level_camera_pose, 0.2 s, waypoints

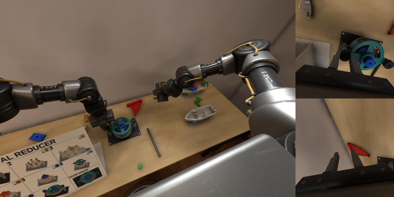R 46 558 528, -37 77 52, 12 60 -79, 37. L -224 599 312, 2 100 -3, 93 -1 36, 28. Base. Camera 712, 0 75 66, 100 0 0
R512639382463577552512560421037 L444650328502600497593499536028 B500500500

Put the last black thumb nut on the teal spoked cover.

L444651328502600497593499536000
